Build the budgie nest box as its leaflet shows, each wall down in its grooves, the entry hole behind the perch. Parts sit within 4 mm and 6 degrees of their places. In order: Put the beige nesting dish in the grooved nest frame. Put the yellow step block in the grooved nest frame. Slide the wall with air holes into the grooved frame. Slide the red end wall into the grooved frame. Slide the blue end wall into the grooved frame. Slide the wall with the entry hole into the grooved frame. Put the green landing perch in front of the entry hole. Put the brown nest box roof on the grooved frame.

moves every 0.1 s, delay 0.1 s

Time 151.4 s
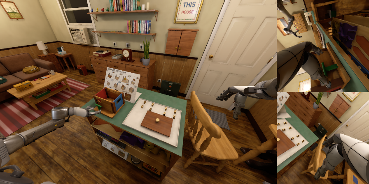C537 R607582329500600500520500598104t509490633i525612635m507613635r489613631e654554238 L404650385541541582410504543104t509509633i526390636m507388635r489456571e361596277 E511537

L532496481492492501500t502489500i500508499m500512500
L543493475489489502500t502490500m500511500
L550492471488488502500t502490500i500505499m500511500
L553492470487487502500t502490500i500507500m500511500
L554493471487487502500t502490500i500510500m500511500
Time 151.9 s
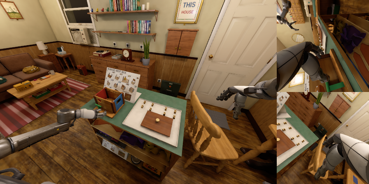C537 R607582329500600500520500598104t509490633i525612635m507613635r489613631e654554238 L422648375526555579404507527074t511494634i526400635m507407635r489456571e355589270 E511537

L554493472487487502500t502490500i500511500m500505500
L555493473486487501500t501492500i500511500m500505500
L555492475486487501500t500498500i500506500m500503500e513472550
L554492479486487500500t500498500i500505500e520484551
L555493482485487500500t500501500i500501500e528498552
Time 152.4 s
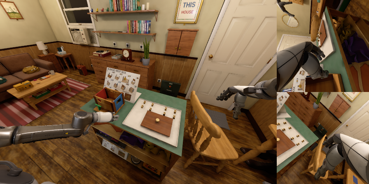C537 R607582329500600500520500598104t509490633i525612635m507613635r489613631e654554238 L451646361504574567400507499048t513481634i526415635m507418635r489456571e357575285 E511537

L556493487485487499500t500494499i500503500m500503499r500500499
L557493491486487498500t500498500m500501500r500501500
L559493497486487497500t500496500i500503500m500502500
L559493502486486497500t500501500i500501500m500499500r500500501
L558493507487486496500t500501500m500499500e555516541
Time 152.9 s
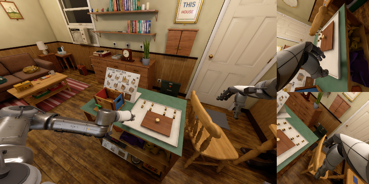C537 R607581329500600500520500598104t509490633i525612635m507613635r489613631e654554238 L481643354493590544404506472042t514478634i525419635m507420635r489457571e376582311 E511537

L557493510488487495500e555513535
L556493511489487494500e556513529
L556493512489486494500e556512524
L556493513488486493500e556510520
L555494513489487493500
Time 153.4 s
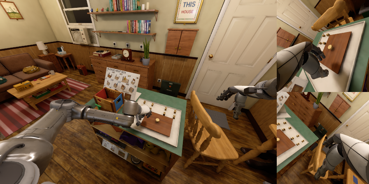C537 R607582329500600500520500598104t509490633i525612635m507613635r489613631e653554237 L512641358492598519415504447043t514479634i525419635m507420635r489456572e406589329 E511537

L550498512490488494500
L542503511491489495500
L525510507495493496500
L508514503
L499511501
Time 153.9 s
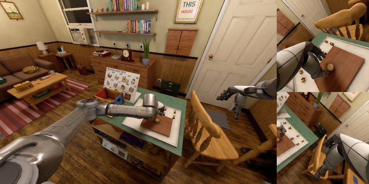C537 R606582329500600500520500598104t509490633i525612635m507613635r489613631e653554237 L537642363498600499428498431043t514479634i525419635m507420635r489456572e430594334 E511537

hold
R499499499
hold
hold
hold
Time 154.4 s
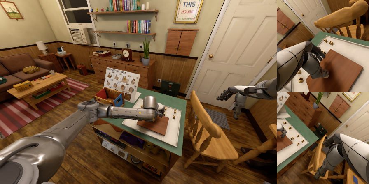C537 R607582329500600500520500598104t509490633i525612635m507613635r489613631e653554237 L537645364500600500428500430043t514479634i525419635m507420635r489456572e431596333 E511537

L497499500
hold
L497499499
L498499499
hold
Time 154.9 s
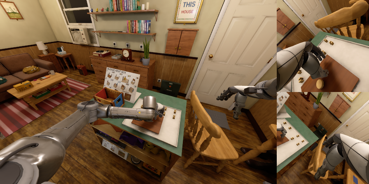C537 R607582329500600500520500598104t509490633i525612635m507613635r489613631e653554237 L537645364500600500428500430043t514479634i525419635m507420635r489456572e430596333 E511537

hold
L502499493
L505499485
L508500475e509505499
L511500469e511506498
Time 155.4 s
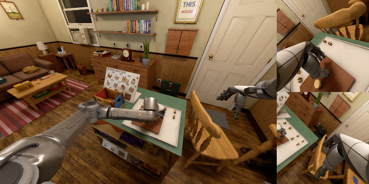C537 R607582329500600500520500598104t509490633i525612635m507613635r489613631e653554237 L538645360500600500428500430043t514479634i525419635m507420635r489456572e431597332 E511537

L510499473
L506500481
L502500490
hold
hold
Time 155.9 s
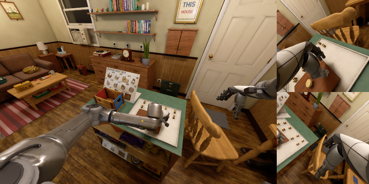C537 R607582329500600500520500598104t509490633i525612635m507613635r489613631e653554238 L542646350500600500428500430043t514479634i525419635m507420635r489456572e435600331 E511537

hold
L501504499t500499500i500502500m500502500
L502510498t501496500i500505500m500505500
L501514498
L500515499t501496500i500505500m500505500
L499515499t501497500i500505500m500505500
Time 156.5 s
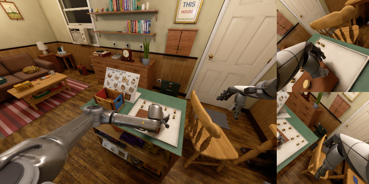C537 R607582329500600500520500598104t509490633i525612635m507613635r489613631e653554237 L543649349500600500428500430037t514476634i525423635m507424635r489456572e436602330 E511537

L499512499t500497500i500505500m500505500
L499507499t500497500i500505500m500505500
Lt500497500i500505500m500505500
Lt501497500i500505500m500505500
Lt501496500i500505500m500505500
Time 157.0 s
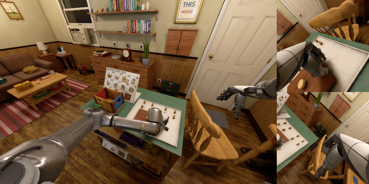C537 R607582329500600500520500598104t509490633i525612635m507613635r489613631e653554237 L543655349499600500428500430025t515472634i525430636m507431635r489456572e436605328 E511537

Li500505500m500505500
Lt501496500i500505500m500505500
Lt501496500i500506500m500505500
L498498499i500506500m500505500
L499493499t501496501i500506500m500505500
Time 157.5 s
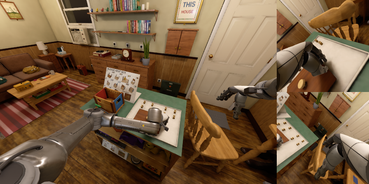C537 R607582329500600500520500598104t509490633i525612635m507613635r489613631e653554237 L543655349500600500428500430012t516466634i526438636m507439635r489456572e436605328 E511537

L499487500t501496501i500505500m500505500
L499481500t501496501
L499478499t501494500e501486509
L499479499t501493500
L498484499t501496499i500501499
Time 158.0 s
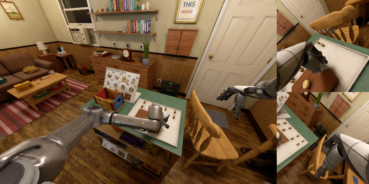C537 R607582329500600500520500598104t509490633i525612635m507613635r489613631e653554237 L544648349500600500428500430000t517461635i526445636m507445635r489456572e436602330 E511537

L499491499t501491497i499504498m500504498r500500499
Lt502484494i498508497m499507496r500500497
L499499500t503472487i496514494m499513492
Lt502479491i497511495m499509495r500500497
L497498500t501490496i498507497m501503499r500500497
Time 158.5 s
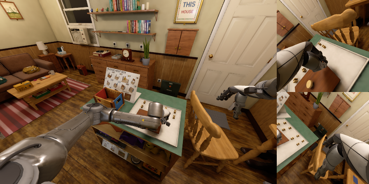C537 R607581329500600500520500598104t509490633i525612635m507613635r489613631e653554237 L543644349500600500428500430000t518453633i526445636m505449633r489456569e436599332 E511537

L491494504t500502500i498503499m502494504r500500497
L482489509t499503500i498502499m501494503r500500497
L470481516i499502499r500500497
L459475522m500495503r500499498
L453472526
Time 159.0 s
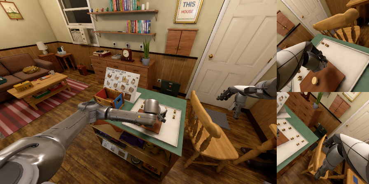C537 R606582329500600500520500598104t509490633i525612635m507613635r489613631e653554237 L536639354500600500428500430000t518453633i526444636m506452632r489456565e428596333 E511537

L452471527m500495503r500499501e457470501
L453470526t500502500e459466500
L453470527m500495503
L452473527500501500500
L451475528
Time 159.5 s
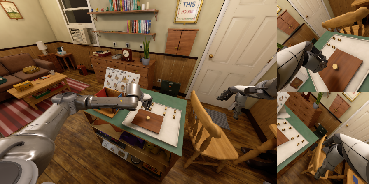C537 R607581329500600500520500598104t509490633i525612635m507613635r489613631e653554237 L511624368500600501428500431000t518453632i527444636m506452632r489455565e405580332 E511537

L449477528m500494502
L448480528
L448484529m500495502
L448487530
L448490530m500499501e479478487
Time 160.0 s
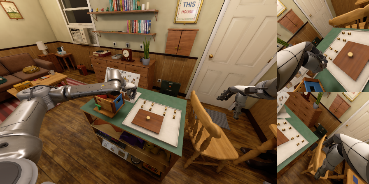C537 R607581329500600500520500598104t509490633i525612635m507613635r489613631e654554237 L484613384500600501427501431000t518455632i527444635m506447634r489455565e387566325 E511537

L447494530500501500500e484483489
L446496530i499502500e487488490
L446498530
L447499530
L448500529i499502499m500501500
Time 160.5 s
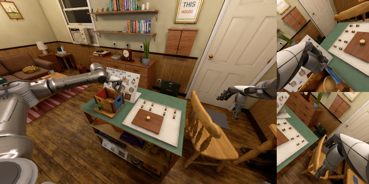C537 R607581329500600500520500598104t509490633i525612635m507613635r489613631e654554237 L456610401500600500427501432000t518456633i526445636m506446635r489455565e377557318 E511537

L453502526t500498500
L460504521
L476509513m501500500
L491512505
L499509500m501501499
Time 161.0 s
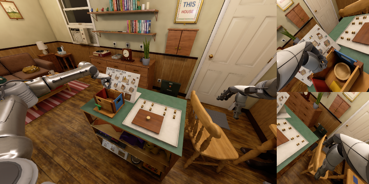C537 R607581329500600500520500598104t509490633i525612635m507613635r489613631e654553237 L433612414501600500427501432000t518456633i526445635m506447635r489455565e377558318 E511537

L500503498
hold
hold
Li499503499
hold
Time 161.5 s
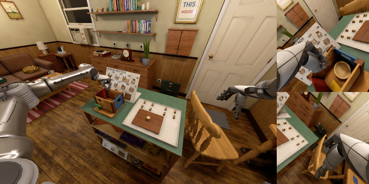C537 R607581329500600500520500598104t509490633i525612635m507613635r489613631e654553237 L433615414500600501427500432000t518456633i526445635m507447634r489455565e377559318 E511537

L501499499
L502499498
hold
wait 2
L508499495t500500499i500499500m500498501r500500501
L518499489t498510501i502490502m500488502r500501503
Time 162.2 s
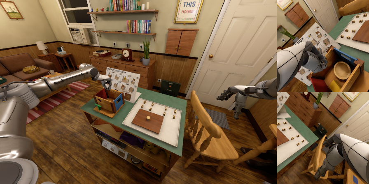C537 R607581329500600500520500598104t509490633i525612635m507613635r489613631e654553237 L433615414500600501427500432000t518456633i525445635m507447634r489455565e377559318 E511537

L531499482t497520501i501479501m500481502r500501505
L542499477t496523501i500480501m500480500r500501505e503500502
L549499474i499488498m500483499e507502506
L551500472t499507499i499491498e510505509
L550504472t500501500i500494499
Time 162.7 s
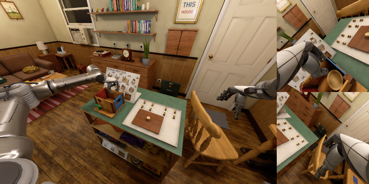C537 R607582329500600500520500598104t509490633i525612635m507613635r489613631e654554237 L452615405500600501427500432037t514478634i526425636m507425635r489456571e378560319 E511537

L550505473m500498500
L550508472500499499500
L549511472
L548515473
L547518474
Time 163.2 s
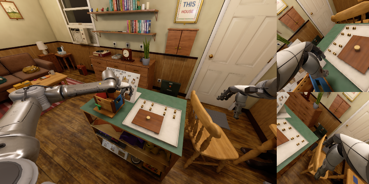C537 R607581329500600500520500598104t509490633i525612635m507613635r489613631e654553237 L479619390500600501428501431044t514479634i526419635m507419635r489456571e386567324 E511537

L547521474
L546522475500500500500
L545524475
L544525475e536526507
L540526477500499500500
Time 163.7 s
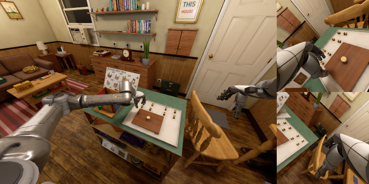C537 R607581329500600500520500598104t509490633i525612635m507613635r489613631e653553237 L505630377500600500428500431044t514479634i526419635m507419635r489456571e402582330 E511537

L533526481
L520525488
L507520495
L499511498
hold
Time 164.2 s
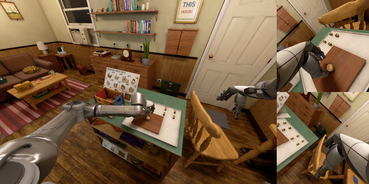C537 R607582329500600500520500598104t509490633i525612635m507613635r489613631e653554237 L519645369499600500429499430044t514479634i526419635m507419635r489456571e414594330 E511537

L499499499
hold
L499500499t500498500i500502500m500502500
L499505500t501494500i500505500m500505500
L499511500
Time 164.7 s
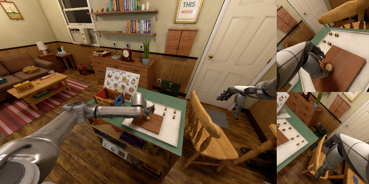C537 R607582329500600500520500598104t509490633i525612635m507613635r489613631e653554237 L519646369500600500428500430043t514479634i526419635m507420635r489456571e414595329 E511537

L499515500t501495500i500505500m500505500
L499516500t501496500i500505500m500505500
L500515499t501496500i500505500m500505500
L499513499i500505500m500505500
L499507498t500499500i500505500m500505500
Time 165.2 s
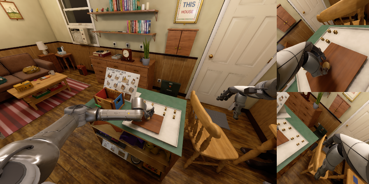C537 R607582329500600500520500598104t509490633i525612635m507613635r489613631e653554237 L520653369500600500428500430027t515471634i526427635m507428635r489456571e416599327 E511537

L499502499t500501500i500505500m500505500
Li500505500m500499500
Lt501494499i499502499m500502499
Lt502480495i498507498m499507497r500500498
Lt502476493i498509497m499511496r500500497
Lt502478493r500500497
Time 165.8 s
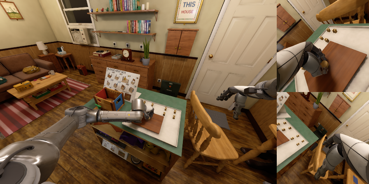C537 R607582329500600500520500598104t509490633i525612635m507613635r489613631e653554237 L520656369500600500428500430022t515470634i526432635m507431635r489456571e416601327 E511537

L499498500t502478493i498511496m500511496r500500497
L499493500t502475492i498513496m500512496r500500497
L499487499t502478493i498511496m500511496r500500497
L499480499t502475492i498513496m500512495r500500497
L499475499t502472490i498514495m500514494r500499497e499485508
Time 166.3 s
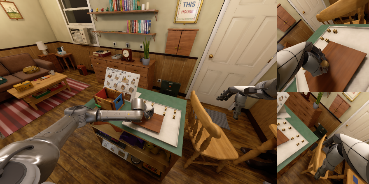C537 R607582329500600500520500598104t509490633i525612635m507613635r489613631e653554237 L519653369500600500428500430020t515468634i526432635m507432636r489456566e415600327 E511537

L499477499t503470488i498516494m499515493r500499497e499485508
L500483499t503470488r500499497
L499491499t503470488i497515495r500499498
Lt502471489
L499498499t502471489r500498499
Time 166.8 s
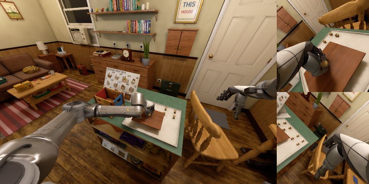C537 R607582329500600500520500598104t509490633i525612635m507613635r489613631e653554237 L520644369500600500428500430019t516467634i527433635m506432636r489455561e414594330 E511537

Lt502471489
Lt502471489
Lt502471489
L498498499t502471489
Lt502471489
Lt502471489
Lt502471489
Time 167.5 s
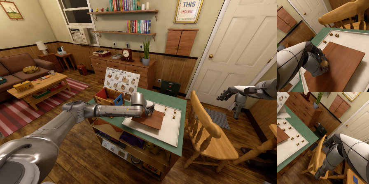C537 R607582329500600500520500598104t509490633i525612635m507613635r489613631e653554237 L519644369500600500428500430019t516467634i527433635m506432636r489453560e414594330 E511537

Lt502471489
Lt502471489
L495495501t502471489
L489490504t501471489
L480482509500501499500t501471489
L469474514t501471489
L462468518t501471489
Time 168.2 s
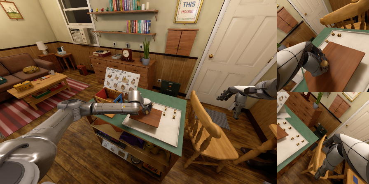C537 R607582329500600500520500598104t509490633i525612635m507613635r489613631e653554237 L513639372500600500428500431019t516467634i527433635m506432636r489453560e410591330 E511537

L459465519500501500500t501471489
L459464519t501471489
L459464520t501471489e472465495
L458465520500501500500t501471489i496516494e473464493
L456468521t501471489e475467491
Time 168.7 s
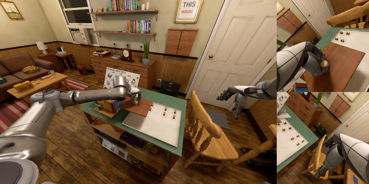C537 R607582329500600500520500598104t509490633i525612635m507613635r489613631e653554237 L492621383501600501427501432019t516467634i527433635m506432636r489453560e394574328 E511537

L454472522t501471489
L452477523500501500500t501471489
L451483523t500471489m501516492
L450488524500501499500t500471489
L449494524t500471489
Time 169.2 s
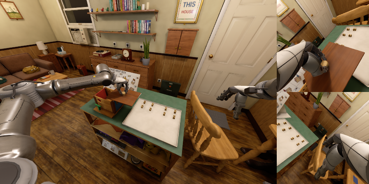C537 R607582329500600500520500598104t509490633i525612635m507613635r489613631e654554237 L467609395501600500426501433019t516468634i526433635m506432636r489453560e381560321 E511537

L449499524501501500500t500471489m499516493
L449502524t500471489
L449503524t500471489
L454505522500501500500t500471489e502500502
L462507518t500471489m500516492
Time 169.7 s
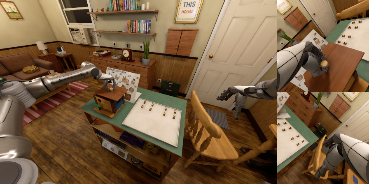C537 R607582329500600500520500598104t509490633i525612635m507613635r489613631e654554237 L439610409502600501425502434019t516468634i525433635m506432636r489453560e376557316 E511537

L474509512t500471489
L488512505t499471489
L497510500t499471489
L500504498t499471489
Lt499471489
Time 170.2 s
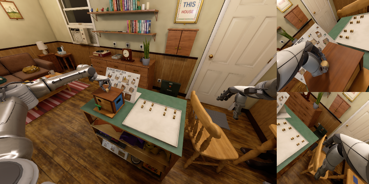C537 R607582329500600500520500598104t509490633i525612635m507613635r489613631e654554237 L430616414502600501424502435019t516468634i525433635m506432635r489453560e377560317 E511537

Lt499471489
Lt499471489
Lt499471489
Lt499471489
L501498499t498471489
Lt498471489
L501498498t498471489
Lt498471489
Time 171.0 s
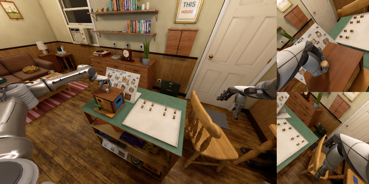C537 R607582329500600500520500598104t509490633i525612635m507613635r489613631e654554237 L430616414502600501424502435019t516468634i525433635m506432635r489453560e377560317 E511537

Lt498471489
Lt498471489
L500501498500502499500t498471489
L501503498499503499500t497471489
L501505498t497471489
L500506498t497471489
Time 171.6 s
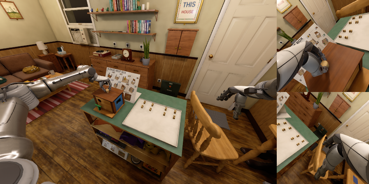C537 R607582329500600500520500598104t509490633i525612635m507613635r489613631e654554237 L431618414503600500423502437019t516468634i525433635m506432635r489453560e377561317 E511537

L500506498t497472489
L500505499t497472489
L500502499t497472489
Lt497471489
L500498498t497471489i498515495
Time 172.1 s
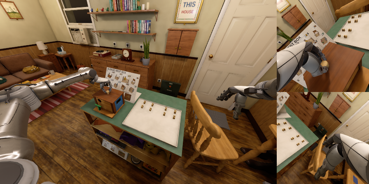C537 R607582329500600500520500598104t509490633i525612635m507613635r489613631e654554237 L431621413503600500422502437019t516468634i525433635m506432635r489453560e378562318 E511537

Lt496471489
Lt496471489
Lt496471489
L500499499t497485496i498508498m500508497
L500498499t500499500i499500500m500501500
Lt500501500i500499500m500499500
hold
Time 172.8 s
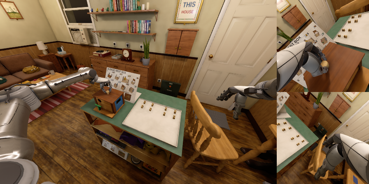C537 R607582329500600500520500598104t509490633i525612635m507613635r489613631e654554237 L431621414503600500422502437022t515470634i526432636m506431636r489453560e377562318 E511537

Lt500500499i500499500m500499500
Lm500499500
L500498499t499504500i500495500m500495500
L500497499t499508500i500490499m500490499r500502505
L500490498t498510500i500488499m501490499
L500480498t499506500i499492500m501493500r500501506
L500468499r500501506
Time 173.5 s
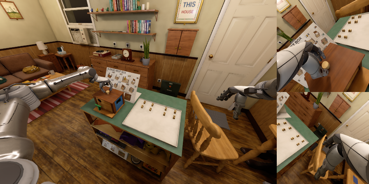C537 R607582329500600500520500598104t509490633i525612635m507613635r489613631e654554237 L431618413503600500422502437042t514479634i526421635m506421635r489455565e377562317 E511537

L500457499r500501505e501481502
L500458499t500499500i500501500r500502504e502481503
L500467498r500501502e503485504
L500480498
hold
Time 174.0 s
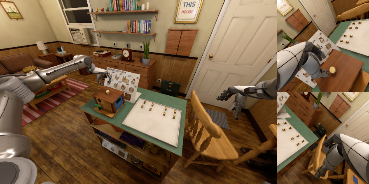C537 R607581329500600500520500598104t509490633i525612635m507613635r489613631e654553237 L431599413503600500422502437044t514479634i525419635m507419635r489457571e376552318 E511537

hold
hold
L500499499
hold
hold
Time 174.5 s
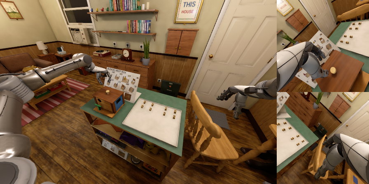C537 R607581329500600500520500598104t509490633i525612635m507613635r489613631e654553237 L431598413503600500422502437044t514479634i526419635m507419635r489457571e377551318 E511537

hold
hold
hold
hold
hold
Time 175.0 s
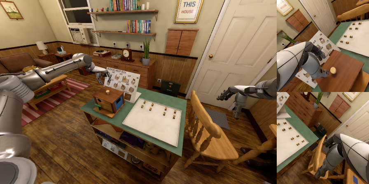C537 R607581329500600500520500598104t509490633i525612635m507613635r489613631e654553237 L431598413503600500422502437044t514479634i526419635m507419635r489457571e377551318 E511537

done
